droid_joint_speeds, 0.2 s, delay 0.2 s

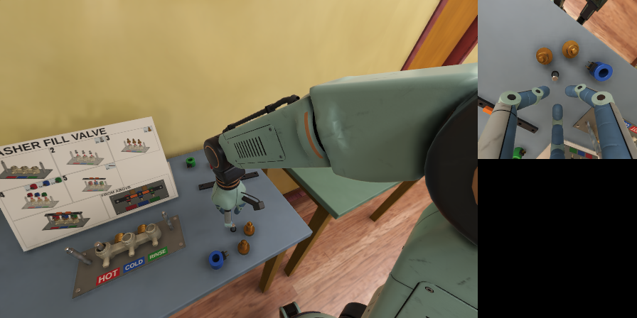R joints -19 -1 121 -3 52 -78, 329 113 1037, 0 1 -100, -15 99 1, 30, tips 0 -23 146, 20 11 146, -19 12 146. Torso joints 260. Base. Camera 52 181 1516, 70 -25 -67, -33 -94 0

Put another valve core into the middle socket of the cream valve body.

[0.01, 0.03, 0.02, 0.00, -0.05, 0.00, 0.79, 0.000, 0.000, 0.000, 0.000, 0.000, 0.000, 0.000, 0.000, 0.000, 0.000, 0.000, 0.000, 0.00]
